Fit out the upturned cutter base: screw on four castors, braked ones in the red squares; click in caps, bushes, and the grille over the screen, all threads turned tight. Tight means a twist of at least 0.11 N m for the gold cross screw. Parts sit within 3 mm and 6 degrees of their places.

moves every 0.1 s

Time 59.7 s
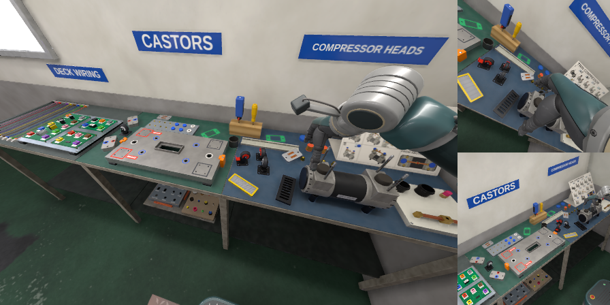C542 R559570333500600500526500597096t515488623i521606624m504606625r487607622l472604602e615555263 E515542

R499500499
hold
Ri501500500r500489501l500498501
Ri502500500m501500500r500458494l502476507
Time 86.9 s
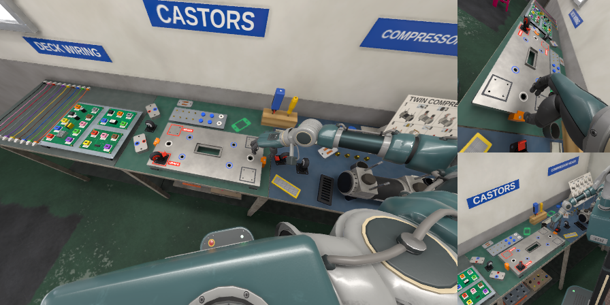C561 R539644333500600503408498538048t515515624i524578626m506578625r490540566l478539559e619560273 E490560

R554508496499491500500
R554509496499492499500
R554509496499492499500
R554509495499491500500
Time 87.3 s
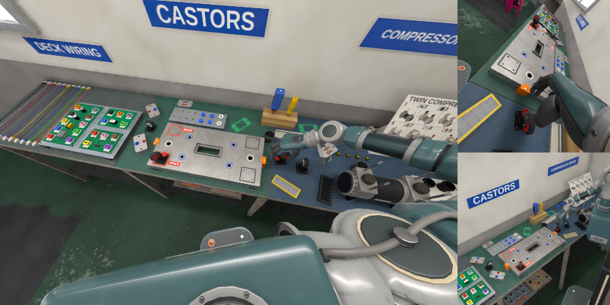C561 R562647333500600502404499528048t515515624i524578626m506578625r490540566l478539559e622556264 E490560

R554510496499491500500
R553511496500492500500
R548510497500493499500
R541508497500494499500
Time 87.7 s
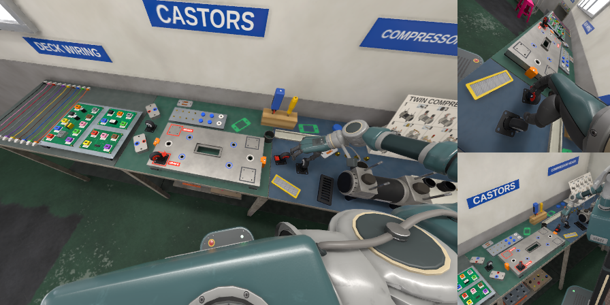C561 R584651332499600501401499517048t515515624i524578626m506578625r490540566l478539559e623555262 E490560

R529506497500495500500
R519504498500497500500
R509503498
R502501498500499499500
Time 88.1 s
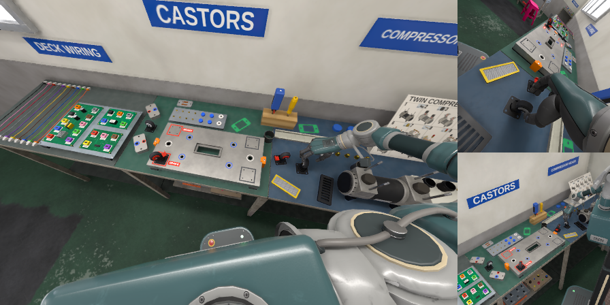C561 R593653332499600501401498513048t515515624i524578626m506578625r490540566l478539559e622556263 E490560

hold
hold
R499504498
R498508498500499500500
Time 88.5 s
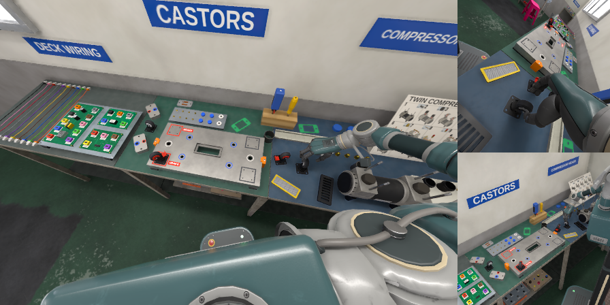C561 R593653332499600501401499512048t515515624i524578626m506578625r490540566l478539559e622556263 E490560

R498515498e493514520
R498520499500498500500e491516522
R499524500e489519525
R498526498
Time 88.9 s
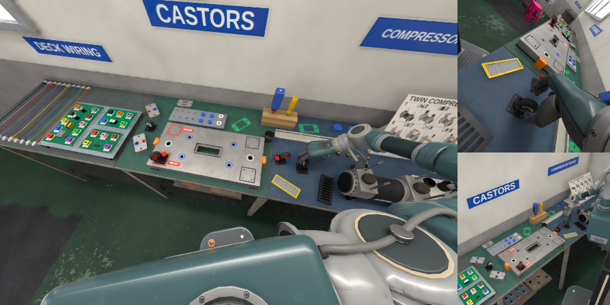C561 R593661332499600501400499510048t515515624i524578626m506578625r490540566l478539559e621559267 E490560

R498522497
R499517497
R500510498
R499505498
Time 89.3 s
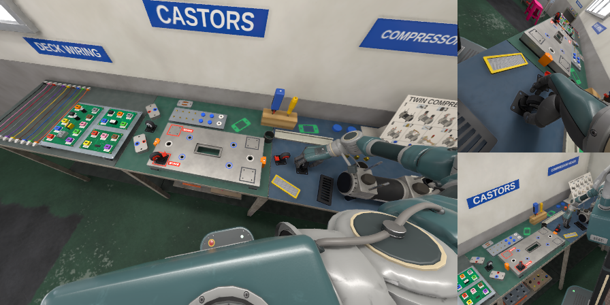C561 R593669332499600501400499510048t515515624i524578626m506578625r490540566l478539559e619564270 E490560

hold
R499501498
hold
hold
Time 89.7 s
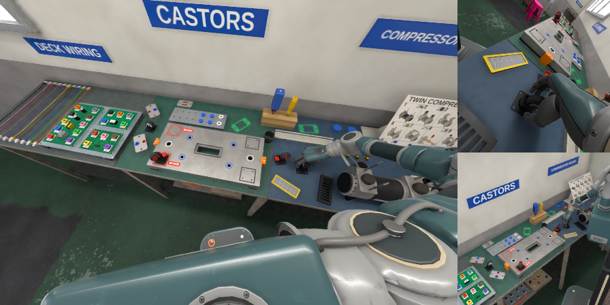C561 R593669332499600501400499510048t515515624i524578626m506578625r490540566l478539559e619564271 E490560

hold
Rt500504500i500496500m500497500
Rt500510500i500490500m500491500
Rt500512500i500487500m500489500
Rt500511500i500487500m500488500
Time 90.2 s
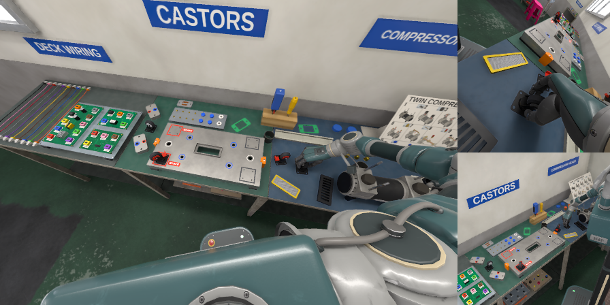C561 R593669332499600501400499510035t515522624i524571626m506572625r490540566l478539559e619564270 E490560

Rt500510500i500494500m500489500
Rt501505498i499496498m500499499
Rt502516495i498491497m500496497r500501498l501501498
Rt503525491i498487495m499491495r500500497
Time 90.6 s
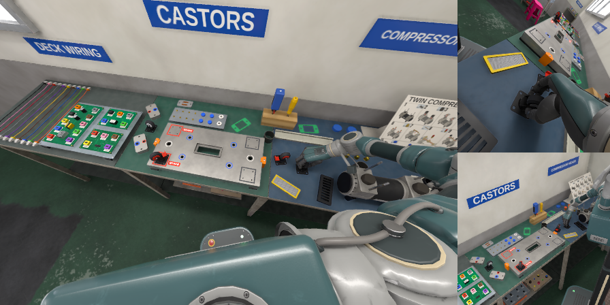C561 R593669332499600501400499510025t515526624i524566626m506567625r490540565l479539559e619564271 E490560

Rt502518495i499490497m500493497r500500497l501501497
Rt502519495i499487497m500491497r500500497
Rt502519494r500500497l500500498
Rr500500497l500500498
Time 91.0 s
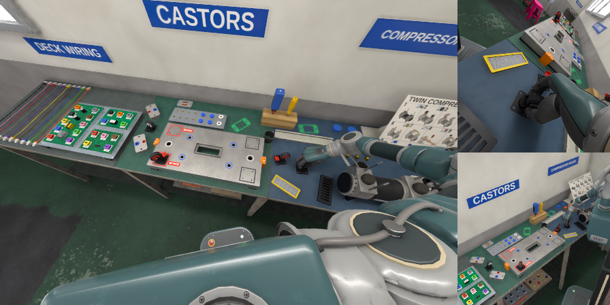C561 R593669332499600501400499510024t514527624i525565626m507566625r490540561l479540555e619564270 E490560

hold
R499499498t503520494r500501497l500501498
R499497498
R499492499
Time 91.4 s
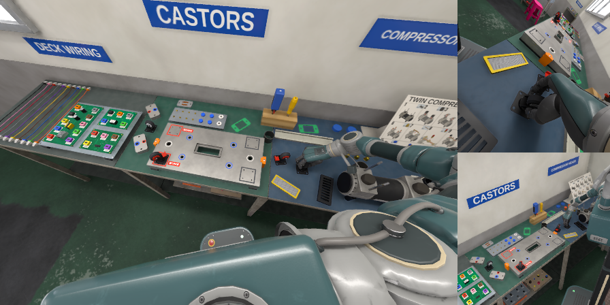C561 R592669331499600501400499510024t514527624i525565626m507566625r490541558l478541553e619564270 E490560

R500484499r499501498l500501498
R498476498
R495469497t503521494r500501499
R487467496t504524492i497486495m499490496r500501499
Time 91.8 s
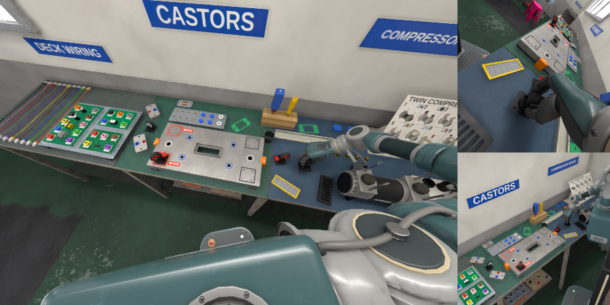C561 R592660331499600501400499510024t514527624i525565626m507566625r490542556l478542551e621559266 E490560

R477470495500501500500t504526491i497485495m499489496
R465476493t504528490i497484494m499488495
R454483491500502500500r500501500
R447489490500502500500
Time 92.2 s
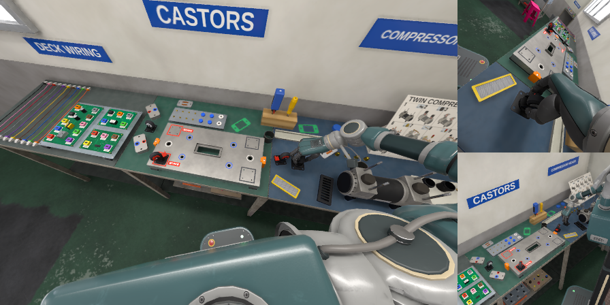C561 R576650329500600501401500512023t514527624i524565626m506565625r490543556l478542551e623554262 E490560

R443493489500502500500
R442496489500502500500
R442498488500502501500
R443500488500502501500
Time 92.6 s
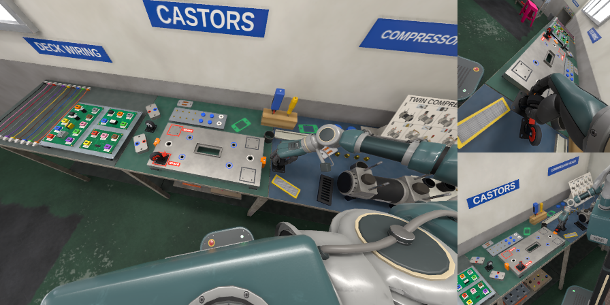C561 R554648324499600500401499514023t514527624i524565626m506565625r490543556l478542551e622556265 E490560

R443502488500502500500e487516532
R443504489500502500500
R446506490500502500500
R453509489500502500500
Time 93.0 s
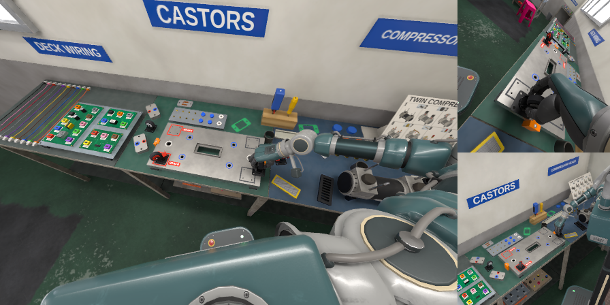C561 R532650321500600500401500516023t515527624i524565626m506565625r490543556l478542551e618562275 E490560

R464510491
R474509493
R486507495500501500500
R494505497
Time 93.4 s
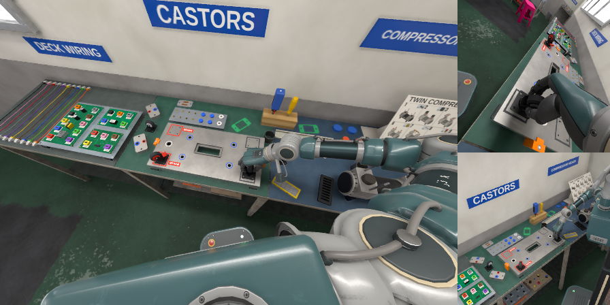C561 R523653319500600500402500518023t515527624i524565626m506565625r490543556l478542551e613567281 E490560

hold
hold
hold
R498501498
R498503498
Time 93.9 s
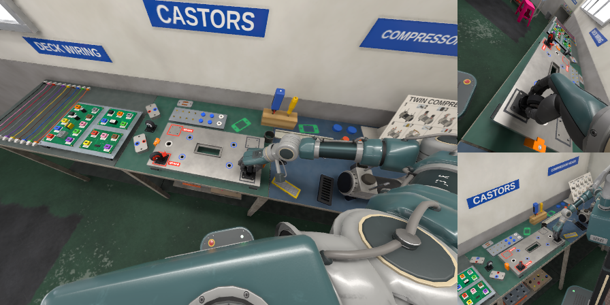C561 R523654319500600500402499518023t514527624i524565626m506565625r490543556l478542551e613567282 E490560

R498505498499499500500
R498506497
R498507498
R498507498500499500500
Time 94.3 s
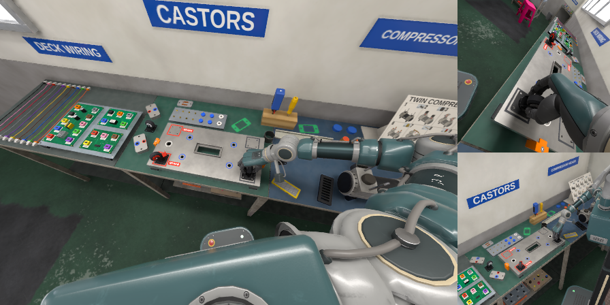C561 R523657319499600499401499517023t514527624i524565626m506565625r490543556l478542551e612568282 E490560

R499506498
R499505497
R499504497
hold
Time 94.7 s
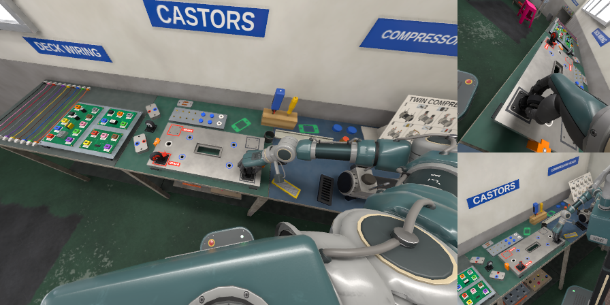C561 R523658319499600499401499516023t515527624i524565626m506565625r490543556l478542551e612569283 E490560

hold
R499501497500504499500
R499502497500508499500
R499502497500513500500
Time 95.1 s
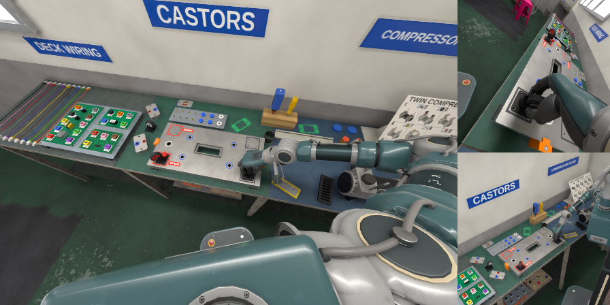C561 R523658319499600499402500521023t515527624i524565626m506565625r490543556l478542551e612569282 E490560

R499501497500517500500
R499502497500519500500
R499502497500519500500
R500501497500519500500
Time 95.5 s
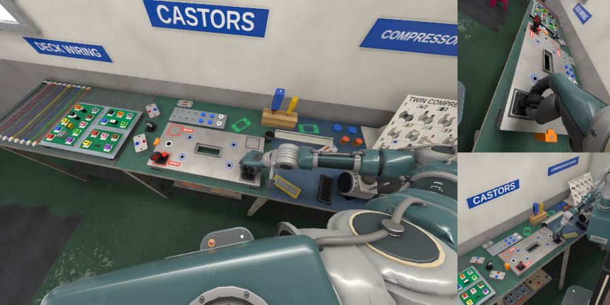C561 R523658319499600499412499548023t515527624i524565626m506565625r490543556l478542551e614572279 E490560

R500501497500520499500e498511498
R500501497500520499500
R499501498500519500500
R499501498500519500500
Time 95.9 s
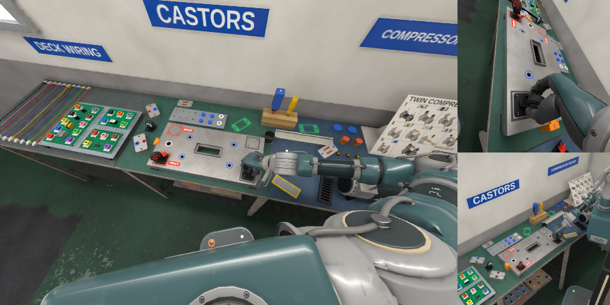C561 R524658319499600499426500567023t514527624i524565626m506565625r490543556l478542551e614575275 E490560

R500501498501519500500
R500501497501515500500
R500501498500511500500
R499501498500506500500
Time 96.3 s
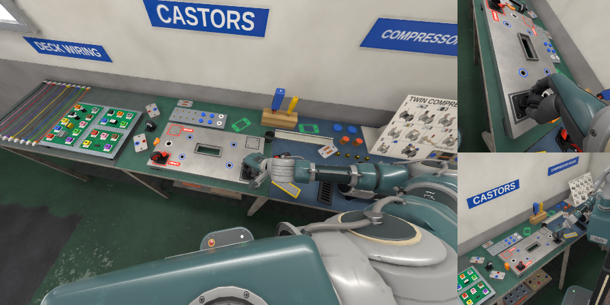C561 R524658319498600500443499582023t515527624i524565626m506565625r490543556l478542551e614579273 E490560

R499501498
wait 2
Rt502515496i499492498m500494498
Rt499500500i500499500m500499500
Rt500499500i500501500m500501500
Rt500499500i500502500m500502500
Rt500499500i500502500m500502500
Rt500498500i500503500m500503500
Rt501492500i500508500m500508500r500498503l501498502
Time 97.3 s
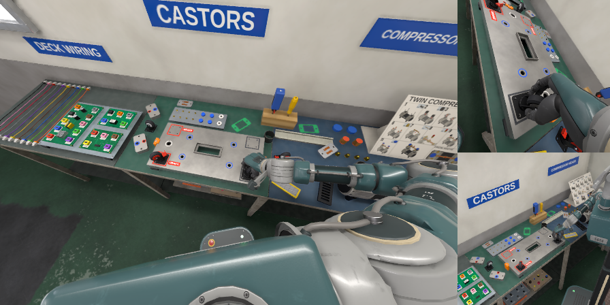C561 R524658319498600500444499583030t514524624i524568626m507569625r490543556l478542551e613580273 E490560

Rt501493500i500508500r500497504l500499502
Rr500498507l500498506
Rt500499500m500502500l500499504
Rr500499503
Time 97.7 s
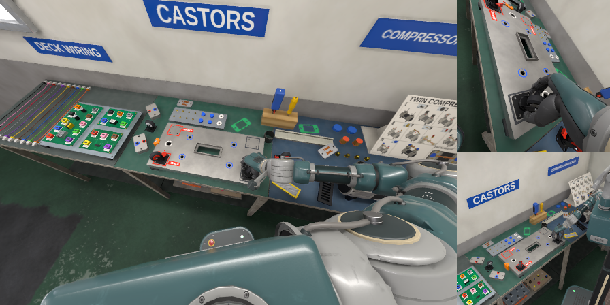C561 R524658319498600500444499583044t515517624i524576626m507576625r490540563l478540556e613580273 E490560

Rr500500502l500500502
Rr500500502
Rr500500502
Rl501500501
Rr500500501l501500501
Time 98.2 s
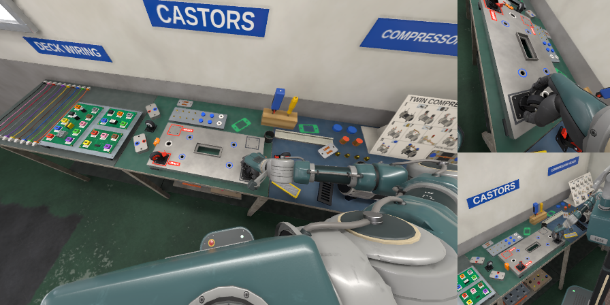C561 R524658319498600500444499583044t515517624i524576626m507576625r490540565l479539559e613580273 E490560

Rr500500501
hold
hold
R499502497r500501501
